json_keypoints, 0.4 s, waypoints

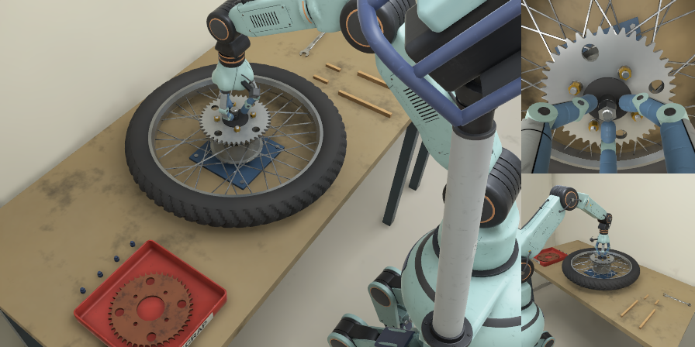R 551 54 160, 1 -1 -100, 70 72 0, 29, tips 0 -22 147, 19 12 146, -19 11 146. Base. Camera -168 777 1083, 44 -49 -75, -76 -66 -1
{"arm": {"points": [550.1, 55.1, 280.4, 534.1, 36.7, 160.4, 568.0, 71.6, 160.4], "thumb": [0.0, -22.5, 146.7], "index": [19.3, 11.6, 146.5], "middle": [-18.9, 11.3, 146.4]}, "base": [0.0, 0.0, 0.000]}

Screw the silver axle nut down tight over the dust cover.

{"arm": {"points": [550.5, 55.1, 280.5, 555.0, 29.7, 160.8, 546.8, 78.1, 160.3], "thumb": [0.0, -23.0, 146.0], "index": [19.1, 11.6, 146.4], "middle": [-18.7, 11.0, 146.5]}, "base": [0.1, 0.1, 0.000]}
